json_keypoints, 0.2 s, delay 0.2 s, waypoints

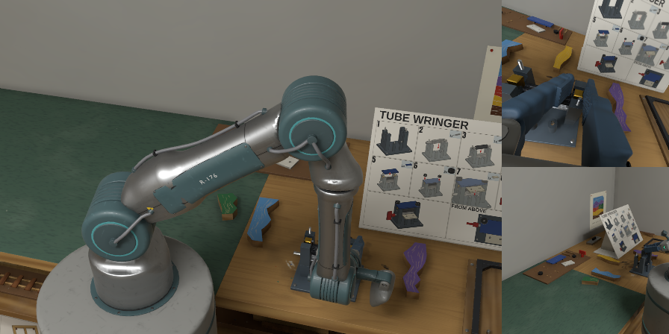R 420 -301 116, 88 19 -43, 22 -98 2, 20. Base. Camera -662 -732 1238, 66 43 -62, 52 -85 -3
{"arm": {"points": [314.4, -324.2, 167.2, 416.0, -281.6, 115.6, 424.9, -321.0, 116.4]}, "base": [0.0, 0.0, 0.000]}

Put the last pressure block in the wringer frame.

{"arm": {"points": [315.2, -326.0, 170.6, 416.6, -282.7, 119.1, 425.5, -322.1, 119.5]}, "base": [0.9, -0.5, 0.000]}
